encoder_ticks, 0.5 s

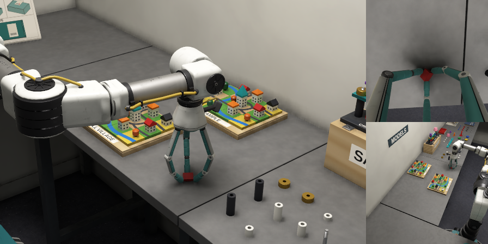R joints 97 98 -92 89 -90 90 -64, 388 -612 14, 0 0 -100, -56 -83 0, 25, tips 0 -18 199, 17 9 200, -18 10 200. Torso joints 277. Base. Camera -401 -1537 833, 56 67 -48, 77 -63 1
3150,3159,1006,3064,1019,3066,1316,25,0,-18,199,17,9,200,-18,10,200,277,0,0,2048

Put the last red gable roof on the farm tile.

3164,3156,1071,3182,1030,3146,1389,11,0,-15,199,12,7,198,-12,7,198,277,0,0,2048
